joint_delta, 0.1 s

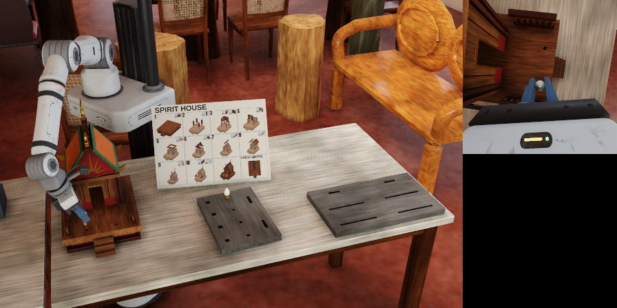R joints -37 66 64 21 63 -131, 533 451 114, -35 15 -93, 40 92 0, 18. Torso joints 608. Base. Camera 1240 1605 1105, -66 -54 -52, -62 79 -2

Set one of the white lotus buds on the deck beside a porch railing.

R500504500501497498482 B500500500
